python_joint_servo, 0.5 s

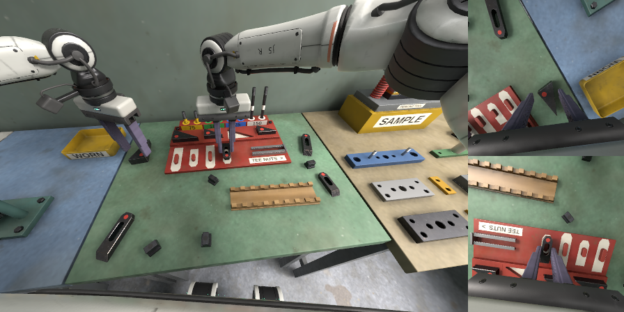R joints 112 -5 -116 64 -57 77 50, 501 48 43, 0 0 -100, -17 99 0, 25. L joints 113 57 -110 97 -78 88 25, 472 323 52, 0 0 -100, 23 97 0, 64. Torso joints 277. Base. Head 3 48. Camera 149 4 394, 67 3 -74, 5 -100 0
right.servo_j([1.957, -0.087, -2.029, 1.111, -0.992, 1.347, 0.870])
right.gripper.move(0.025)
left.servo_j([1.976, 0.999, -1.926, 1.700, -1.361, 1.532, 0.428])
left.gripper.move(0.064)
torso.move(0.277)
base.move(0.000, 0.000, 0.000)
head.move(0.051, 0.836)

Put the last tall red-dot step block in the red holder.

right.servo_j([1.939, -0.086, -2.040, 1.119, -1.004, 1.326, 0.882])
right.gripper.move(0.000)
left.servo_j([1.934, 1.003, -1.937, 1.711, -1.391, 1.486, 0.434])
head.move(0.049, 0.836)
